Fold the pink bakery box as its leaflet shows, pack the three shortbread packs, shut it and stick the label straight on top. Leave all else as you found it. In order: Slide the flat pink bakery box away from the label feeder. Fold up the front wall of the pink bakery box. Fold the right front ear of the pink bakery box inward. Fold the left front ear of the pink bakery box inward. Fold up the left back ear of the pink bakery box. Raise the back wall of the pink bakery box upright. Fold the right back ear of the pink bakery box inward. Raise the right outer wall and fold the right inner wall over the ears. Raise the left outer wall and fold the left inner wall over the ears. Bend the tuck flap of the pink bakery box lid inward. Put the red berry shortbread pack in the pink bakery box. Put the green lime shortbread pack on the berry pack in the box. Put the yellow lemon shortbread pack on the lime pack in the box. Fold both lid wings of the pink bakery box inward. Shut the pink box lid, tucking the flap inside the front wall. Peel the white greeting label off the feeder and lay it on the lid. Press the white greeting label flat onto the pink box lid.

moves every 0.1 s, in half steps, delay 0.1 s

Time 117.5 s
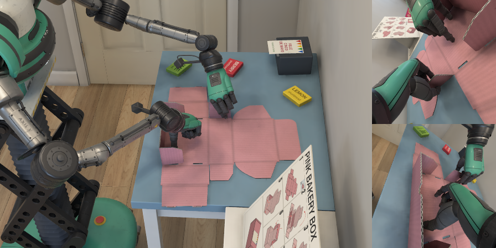C542 R481805563500600500549500587050t515503625i514592626m506544573r490540565l479540559e411745484 L514802590534594496503503600003t515468624i516442625m506457574r490460566l478461560e429749653

Lt500496500i500505500
Lt500501500i500505500
Lt500497499i500503499
Lt501488496i502511495m500500498r500500498l501500498
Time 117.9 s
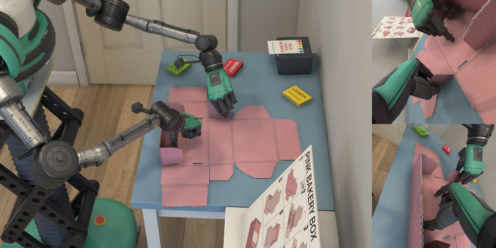C542 R481805563500600500549500587050t515503625i514592626m506544573r490540565l479540559e411745484 L514802590534594496503503600000t515467624i516447626m506457574r490460566l478461560e429749653

Lt502477491i504521488m500500497r500500497
Lt503471487i505523485m500500497l501500497
Lm500500497r500500497
L500494497505500497500t503471487i505525486m500500497r500500497l500500498
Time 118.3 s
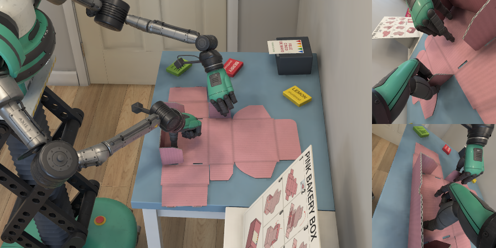C542 R481805563500600500549500587051t515503625i514592626m506544573r490540565l479540559e411745484 L515802590534594496503503600000t515464623i518452624m506456571r490460563l479461557e429749653

L491480495513500490500m500500497r500500497l500500498
L482470493517496486500m500500497r500500497l500500498
R492540491493500505500 L477468493516492482500i505526485m500500497r500500497l500499498
L471470494511490481500
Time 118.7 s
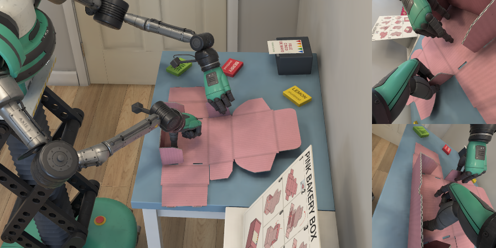C542 R482805563500600501549499587051t516503625i514592626m506544573r490540565l479540559e411745484 L512799590541591506500494600000t515463623i517451625m506456568r490460560l479461554e426750658

L464474496505490478500m500500497r500499498l500499498
L469482497503492481500e471506536
L483490498t503473488i505527484m500500497r499499498l500499498
hold
